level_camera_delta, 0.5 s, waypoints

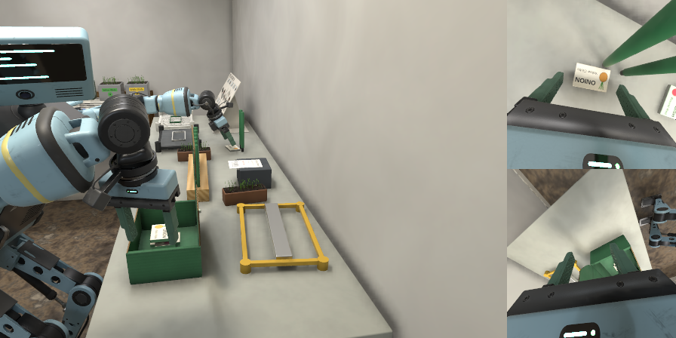R -174 335 557, 6 98 18, -98 2 18, 66. L -109 481 1623, 42 89 17, 37 0 -93, 99. Base. Camera 1307, 0 36 93, 100 0 0

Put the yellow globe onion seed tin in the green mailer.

R500500500 L503529500500500500500 B500500500
